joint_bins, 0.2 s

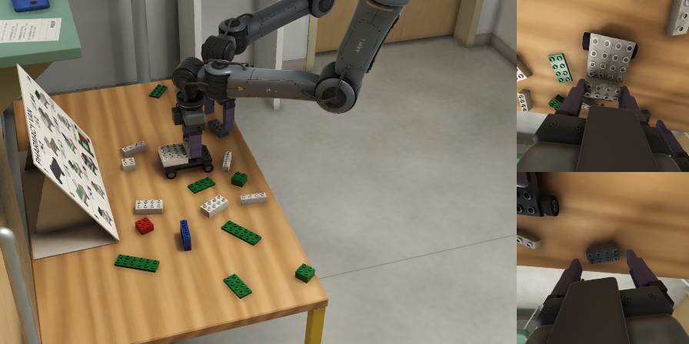R joints -15 7 -17 103 -28 -86 29, 303 -136 46, 1 0 -100, 30 -95 0, 84. L joints 8 -6 -33 79 -2 -89 36, 410 -7 65, 0 0 -100, 1 -100 0, 62. Torso joints 518. Base. Camera 751 1492 1183, -26 -74 -62, -95 31 3

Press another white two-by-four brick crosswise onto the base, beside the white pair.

128 128 128 128 128 128 128 229 129 128 128 124 128 131 128 136 128 128 128 128
